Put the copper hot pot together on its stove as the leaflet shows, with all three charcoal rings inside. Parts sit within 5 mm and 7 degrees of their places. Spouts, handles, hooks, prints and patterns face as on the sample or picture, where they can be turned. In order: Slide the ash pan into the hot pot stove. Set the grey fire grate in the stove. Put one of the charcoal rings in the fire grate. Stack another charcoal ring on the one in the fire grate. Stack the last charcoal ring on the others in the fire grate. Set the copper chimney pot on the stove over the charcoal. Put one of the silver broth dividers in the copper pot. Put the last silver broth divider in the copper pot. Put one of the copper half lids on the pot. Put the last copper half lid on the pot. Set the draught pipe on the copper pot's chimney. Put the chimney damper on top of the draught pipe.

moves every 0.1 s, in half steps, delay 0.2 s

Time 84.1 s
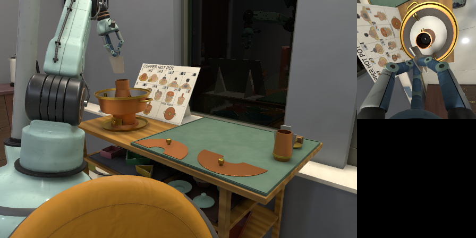C516 R421517570526596504404527495000t500493645i510506646m495503645e421475485

R482574503499498504500
R496558499497498503500
R501532498
hold
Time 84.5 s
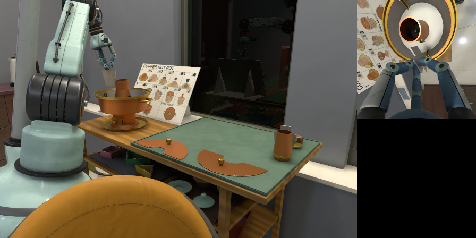C516 R416532572525597503403525493000t500493645i510506646m495503645e419476486

hold
hold
R500504500499504502500
R502508501496508505500
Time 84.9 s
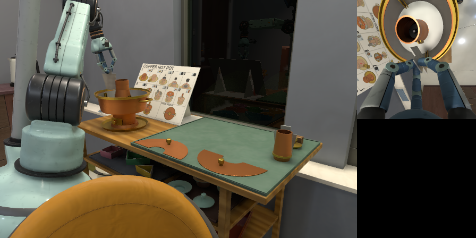C516 R416534572524597503403524493000t500493645i510506646m495503645e420476486

R504510501491510508500
R503512503491510508500
R501516502494508505500
R502520501495506503500
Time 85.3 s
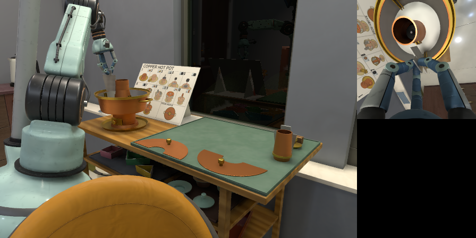C516 R416536572520598497402519499000t500493645i510506646m495503645e420480489

R501526498
R500528500499502502500
R500516500
hold
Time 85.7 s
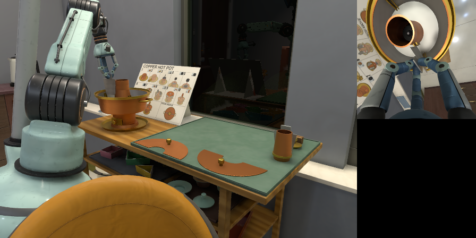C516 R416542572518598494402518501000t500493645i510506646m495503645e421482491

hold
R500506500498498499500
R502512499498498501500
R502516501
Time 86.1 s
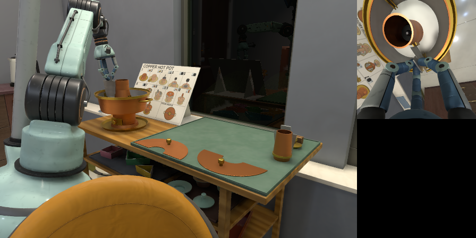C516 R416543572518598494402518501000t500493645i510506646m495503645e421482491

R500516500
R498518499
R500518500
R501524498
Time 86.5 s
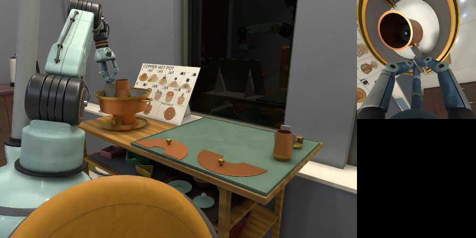C516 R416546572517598493401517501000t500493645i510506646m495503645e421483491

R500532500
R500532500
R500526500
R501514498
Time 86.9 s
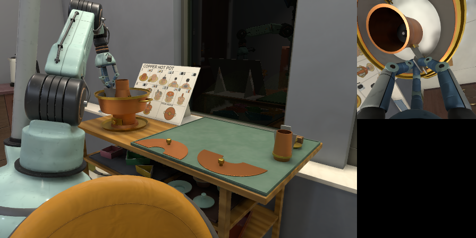C516 R416553572517598493401517501000t500493645i510506646m495503645e421483492

hold
R500500500
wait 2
R500502500t500503498i492495495m505497496
Rt500493500i501501499m495503500
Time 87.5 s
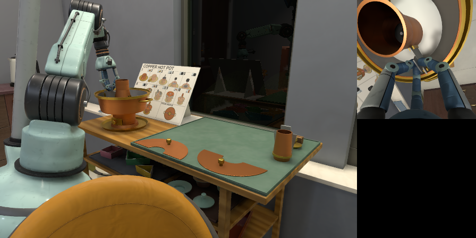C516 R416555572517598493401517501000t500493645i510506646m495503645e422483492

Rt500487501i507505500m487507501
R500496500t500487501i508505500
R500476500t500491501i508505501m490506502
R500452500i504502501
R512428493506506502500
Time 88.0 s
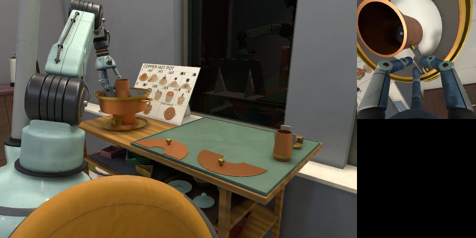C516 R416553572517598493401517501024t500480646i517510646m483509646e422483491

R528414484512512502500
R552422466520514504500
R572440455525514506500
R590468446529516507500
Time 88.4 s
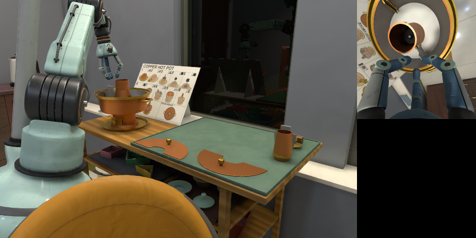C516 R422536568515599501402515509027t500478646i519511647m481511647e426472482

R595496441531516507500
R594512439532514506500
R592516440530514503500
R594518441529516501500
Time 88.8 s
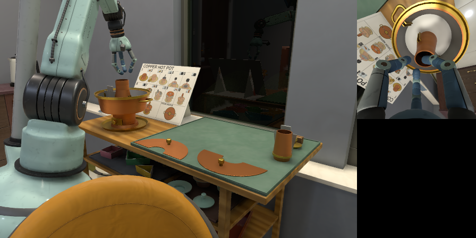C516 R442534557511597523403506523027t500478646i519511647m481511647e438455458

R596518440525516499500
R595518441520518498500
R593518443516518496500
R593520443509518497500
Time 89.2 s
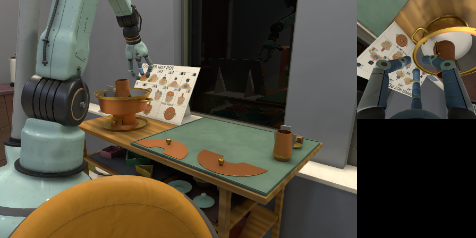C516 R463538545515591540407500536027t500478646i519511647m481511647e442449441

R592518445503518497500
R594518445499520496500
R595518443499520496500
R594518445499518498500
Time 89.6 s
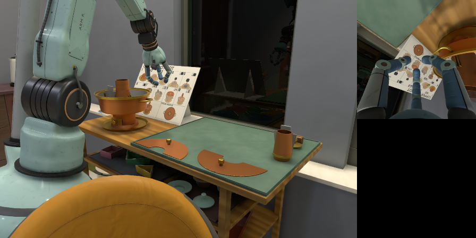C516 R484542532523588541412500548027t500478646i519511647m481511647e443447434

R594516445499518498500
R594516445499520498500
R592518445499520498500
R594518445499518498500
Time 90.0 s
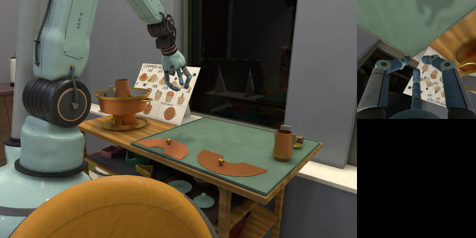C516 R505546520529588538420501560027t500478646i519511647m481511647e445448434

R594518445499518498500
R594518445498520499500
R597520444498520501500
R597518444495518503500
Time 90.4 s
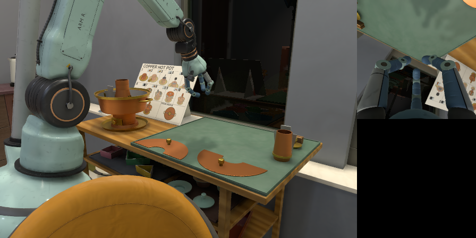C516 R526549508535588533429502570027t500478646i519511647m481511647e451450436

R597518444494518506500
R597518444492518512500
R597518444491518516500
R596518446492518520500
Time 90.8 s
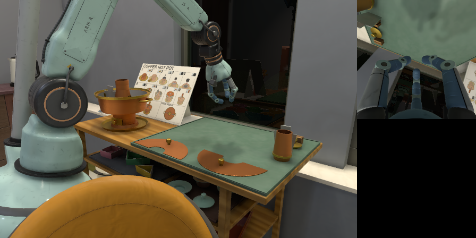C516 R547553496533591524439501579027t500478646i519511647m481511647e463455440

R597518444493518523500
R597520444497518524500
R599520445499516525500
R598518446499516523500
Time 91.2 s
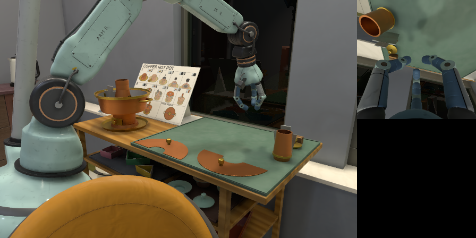C516 R568557484519597517450495587027t500478646i519511647m481511647e481468442

R589518450500516519500
R569522460500514515500
R548526473501510509500
R525518487
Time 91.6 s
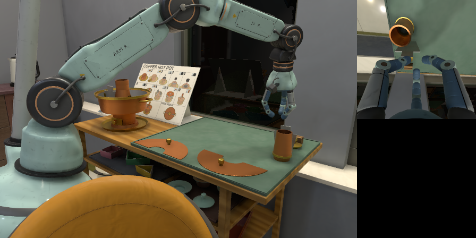C516 R586562473504599515461488591027t500478646i519511647m481511647e501489440

R505506497500502500500
R499500502
hold
hold
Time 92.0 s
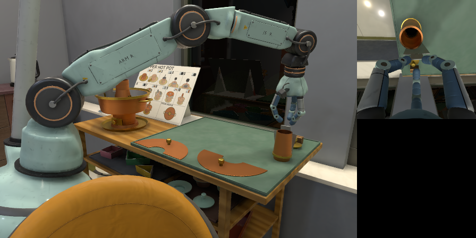C516 R589564471503599515464487592027t500478646i519511647m481511647e504495439

R500514500500498500500
R499530502500496500500
R499536502
R499530502
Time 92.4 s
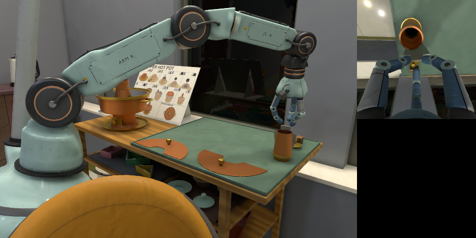C516 R589568471503599515463487592027t500478646i519511647m481511647e505496439

R500518500
hold
hold
hold
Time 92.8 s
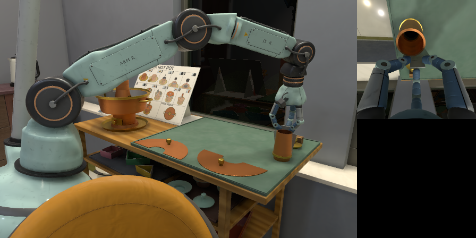C516 R589572471503599515463487592027t500478646i519511647m481511647e505497440

Rt500505500i495497500m504498500
hold
Rt500505500i495497500m505497500
Rt500505500i495497500m505497500
Rt500505500i495497500m505497500
Rt500505500i495497500m505497500
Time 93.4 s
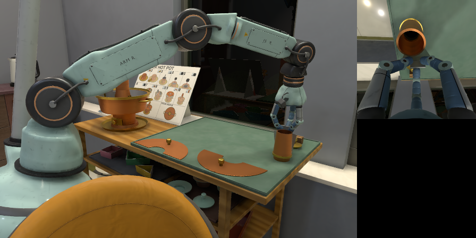C516 R589572471503599515463487592017t500484646i514508647m485508647e505497440

Rt500505500i495497500m505497500
Rt500505500i495497500m505497500
Rt500505500i494497499m501499499
Rt500501499i497499498m504498498
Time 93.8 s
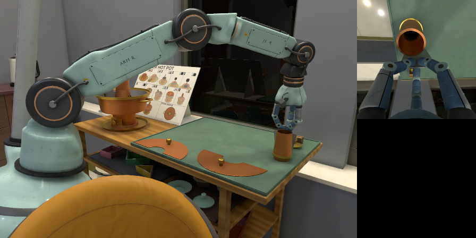C516 R589572471503599515463487592006t500489647i509505647m490506648e505497440

Rt500504497i493497495m509495494
Rt500508495i489494492m515491491
Rt500510494i486494491m517490489
Ri487495493m516491491
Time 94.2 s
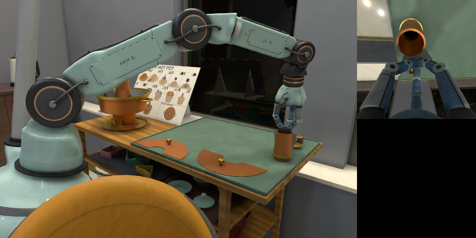C516 R589572471503599515463487592002t500491646i507503646m491506647e505497440

R500490500m515491491
R500470500
R494456505500498500500
R482450511
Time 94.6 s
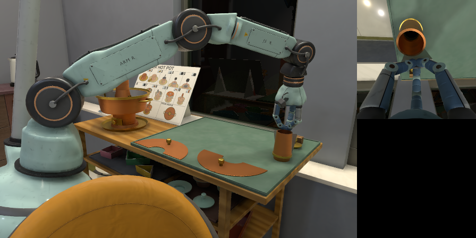C516 R589570471503599515463487592001t500492645i507502646m491505647e505496440

R459452525
R431462540498498501500
R413470551498496501500
R408472555499496502500i487497493m514490491
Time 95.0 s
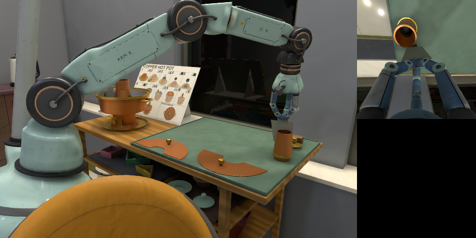C516 R583560475503599515462487591001t500492645i506502646m491505647e497485442

R408472555499496502500
R408472555498496501500
R406472555
R406470555499498502500
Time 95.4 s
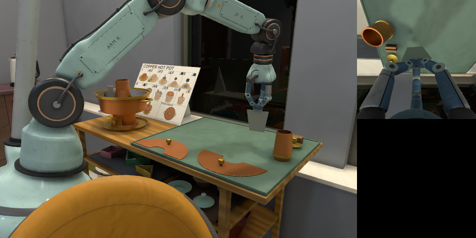C516 R563555487502599514459488590001t500492645i506502646m491505647e483471445

R408472553499496504500
R408472555499496504500
R407472557498496501500
R405472557498496501500
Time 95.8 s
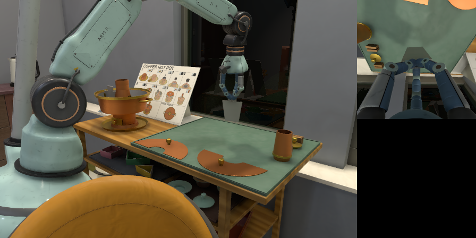C516 R542549499501599513457489590000t500492645i506502646m491505647e470462446

R405472557
R406472555499496504500
R408472555
R407472557499496502500t499509496i487498493m515489490
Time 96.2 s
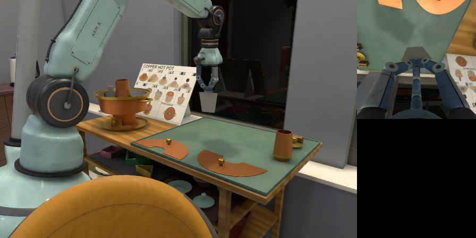C516 R521543511500599511455490589000t500492645i506502646m491505647e460457446

R408472555499496502500
R406472555499496502500
R408474555
R408474555499496502500
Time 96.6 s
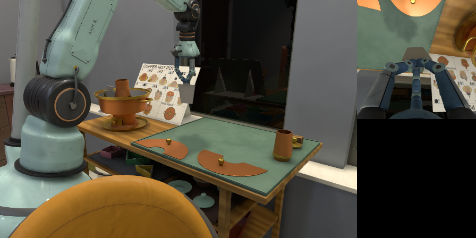C516 R500536523499600510453491588000t500492646i506503646m491505647e453454447

R405472557499496504500
R405472557
R405474557499496502500
R406474555
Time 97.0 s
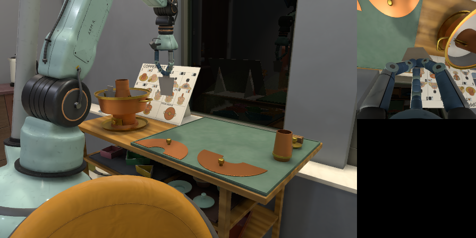C516 R480531535498600509451491587000t500492646i506503646m491505647e449454451

R410484554499496502500
R411504552499496504500
R423522545
R446534532499498502500t499508495i487499494
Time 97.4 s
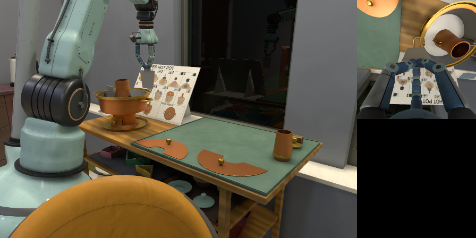C516 R459526547497600508448492585000t500492646i506503646m491505647e444457459

R470530516
R490514505t500509495i487493492m515492491
hold
hold
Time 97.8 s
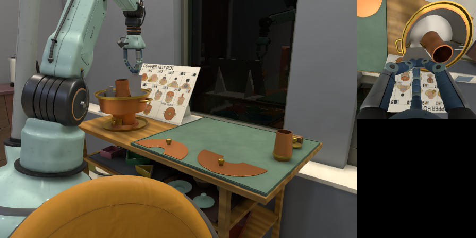C516 R449533553496600507448492585000t500492646i506503646m491505647e442459463

R501508498506500500500
R499518498511502499500
R499522498509502499500i487494492m515491491
R501524498507500498500
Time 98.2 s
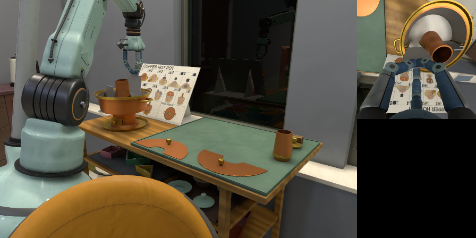C516 R449534553496599510448490585000t500492646i506502646m491505647e442458461

R500528500
R500526500
R500516500
hold
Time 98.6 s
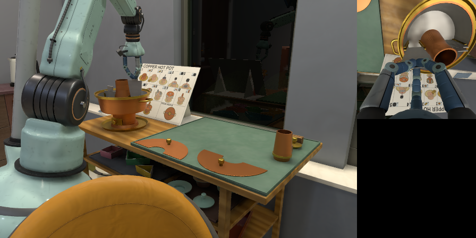C516 R449540552497599514448487584000t500492646i506502646m491505647e442457461

hold
hold
R501500498500504500500
R502504499
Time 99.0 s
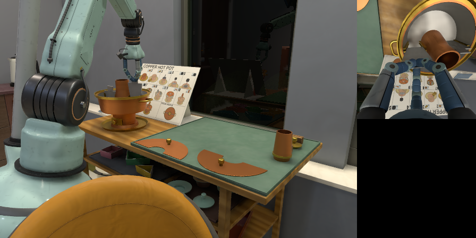C516 R449541553497599514448487584000t500492646i506502646m491505647e443458461

R502508501500504500500
R500514500
R500518500
R500520500
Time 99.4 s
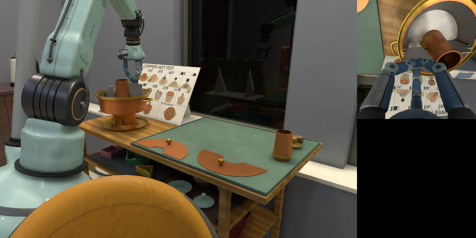C516 R449543552497599514451487586000t500492646i506502646m491505647e443458461

R500526500
R500532500
R500534500
R500530500
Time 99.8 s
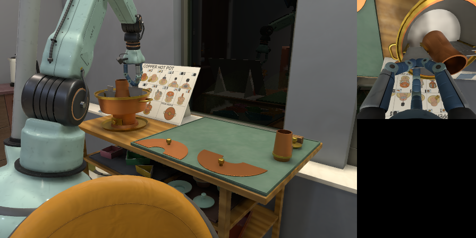C516 R449548553497599514451487586000t500492646i506502646m491505647e443459463

R498518499
R500506500
hold
hold
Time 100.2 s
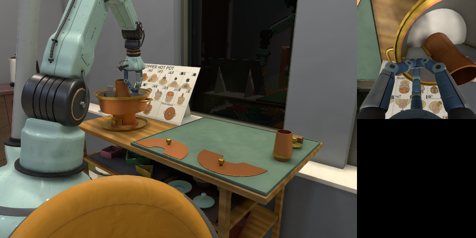C516 R449553553497599514451487586000t500492646i506502646m491505647e443460464

R500502500t500507496i490496494m511492493
Rt500502499i496498498m504497498
Rt500499500i501501500m499501500
R500496500t500497500i503502500m497502500
R500478500t500495500i504503500m496502500
R501456496t500489500i511507500m490506499
R513440477506506500500t500490500i510507500m492505499
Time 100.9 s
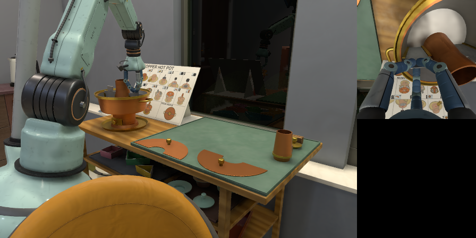C516 R449551553497599514451487586007t500489646i509504646m488507647e443459463

R529444454515512498500m494503500
R542484431522514496500m498501500
R548528419523514494500t500498501
R548550419519514493500
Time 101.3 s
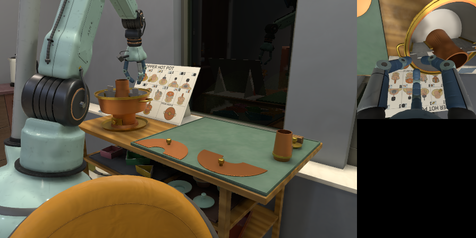C516 R455543544500597524457478587026t500479646i518510646m481511647e443452448

R550556419514514494500
R551556417509514499500
R551556417504514499500
R550556419502514501500
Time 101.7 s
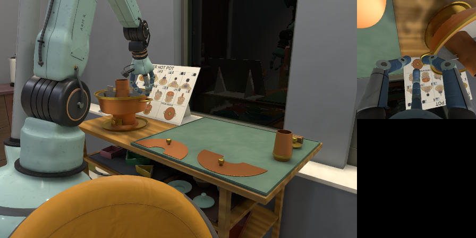C516 R466554526506593535465469588028t500478647i519510646m481511647e443448435

R550554419502512501500
R552556420499512504500
R552556420496512507500
R552556420494512513500
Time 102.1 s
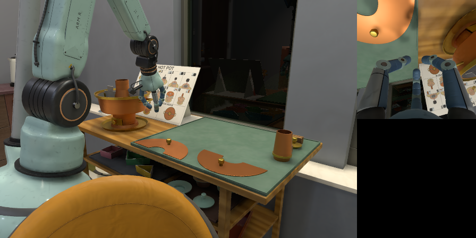C516 R477566509508593536474467591028t500478647i519510646m481511647e444447432

R548552425495510517500
R538548445495508515500
R524542463496506513500
R512526483
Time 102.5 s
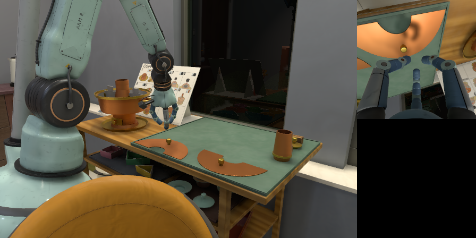C516 R487578493500594533485467593028t500478647i519510646m481511647e451450436

R504508495499500502500
hold
R500500500
hold
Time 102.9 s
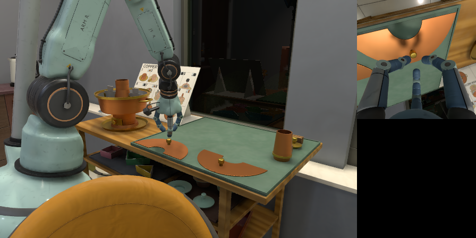C516 R489581491497595533487467594028t500478647i519510646m481511647e454451437

R500504500t500498500i503502501m498501500
R498520501
R498538501t500498500m498501500
R499544502i501501500
